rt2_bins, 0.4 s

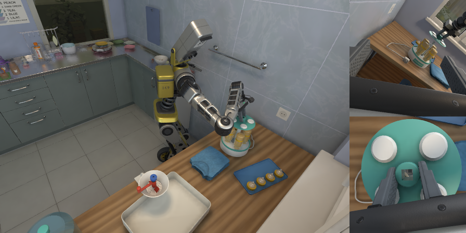R 385 -323 263, 27 -33 -91, -77 -63 0, 33. L 251 307 305, 62 -78 -7, -70 -60 40, 110. Base. Camera -206 -1149 988, 15 77 -62, 99 -16 3

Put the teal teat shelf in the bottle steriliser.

0 127 128 121 128 128 128 202 128 128 128 128 128 128 0 128 128 128
